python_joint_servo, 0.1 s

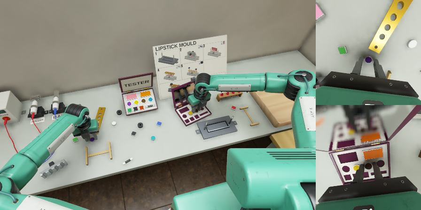R joints 95 31 -108 93 -87 74 -132, 614 -136 21, -1 0 -100, 23 -97 0, 27. L joints 101 64 -115 98 -87 75 -149, 577 426 25, -1 0 -100, -3 -100 0, 34. Torso joints 596. Base. Camera 56 218 886, 59 -15 -80, -25 -97 0
right.servo_j([1.653, 0.545, -1.880, 1.632, -1.512, 1.299, -2.302])
right.gripper.move(0.027)
left.servo_j([1.756, 1.111, -2.000, 1.704, -1.524, 1.303, -2.601])
left.gripper.move(0.034)
torso.move(0.596)
base.move(0.000, 0.000, 0.000)

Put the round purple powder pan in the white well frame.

right.servo_j([1.652, 0.544, -1.881, 1.631, -1.513, 1.297, -2.302])
right.gripper.move(0.038)
left.servo_j([1.748, 1.106, -2.013, 1.701, -1.529, 1.280, -2.600])
torso.move(0.597)
